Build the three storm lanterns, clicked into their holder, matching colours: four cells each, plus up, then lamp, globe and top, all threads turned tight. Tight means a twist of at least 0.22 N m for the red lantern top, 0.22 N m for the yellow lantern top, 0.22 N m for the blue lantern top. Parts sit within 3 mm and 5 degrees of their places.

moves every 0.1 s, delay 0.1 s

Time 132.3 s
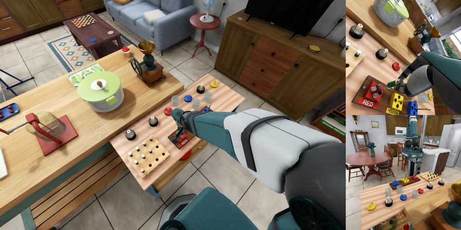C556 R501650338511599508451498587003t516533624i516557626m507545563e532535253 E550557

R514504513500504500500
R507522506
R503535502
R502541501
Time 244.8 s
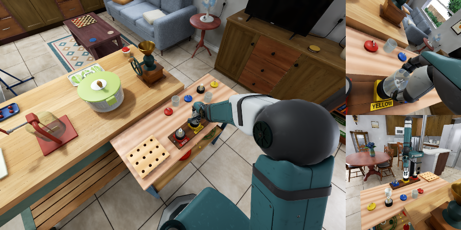C556 R524670360500600502489498599049t515514624i524578626m507578625e538549276 E550557

R500503500
R500503500
R500504500
hold
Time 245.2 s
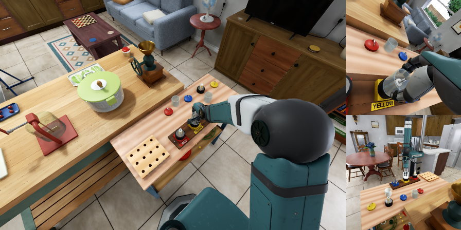C556 R524672360500600502489498599049t515514624i524578626m507578625e538550277 E550557

hold
R500500499
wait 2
R500500500
Rt500506500i500497500m500497500
R500501500t500501500i500499500m500499500
Rt500498500i500502500m500502500
Rt500496500i500504500m500504500
Rt500493500i500509500m500508500
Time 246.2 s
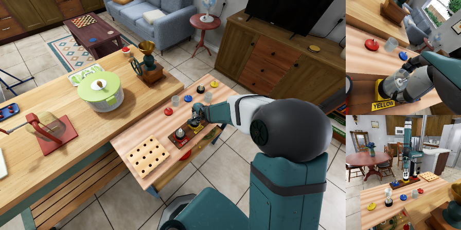C556 R524672360500600502489498599051t515513624i524579626m507579625e537551278 E550557

Ri500507500
hold
Rt500499500m500501500
hold
